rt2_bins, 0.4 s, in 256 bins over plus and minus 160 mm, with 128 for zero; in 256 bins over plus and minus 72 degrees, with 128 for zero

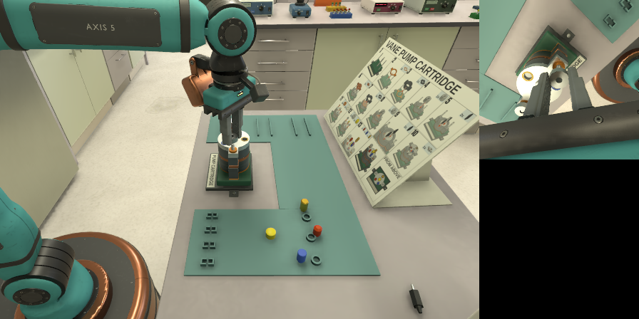R 585 113 146, 0 1 -100, -61 -79 0, 24. Camera 609 -406 496, -1 78 -63, 100 0 -1

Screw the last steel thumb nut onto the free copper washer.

0 129 128 119 127 128 128 222
